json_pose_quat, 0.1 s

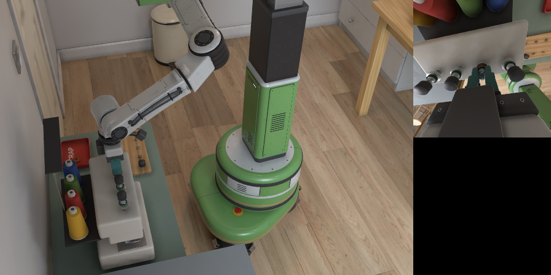R 613 386 991, 0 0 -100, -8 -100 0, 17. Base. Camera 709 1486 2128, -24 -69 -69, -94 33 0
{"arm": {"position": [0.613, 0.386, 0.991], "rotation": [0.000, -0.999, 0.041, 0.001], "gripper": 0.017}, "base": [0.000, 0.000, 0.000]}

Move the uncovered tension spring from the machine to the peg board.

{"arm": {"position": [0.613, 0.387, 0.997], "rotation": [0.001, -0.999, 0.041, 0.001], "gripper": 0.011}}
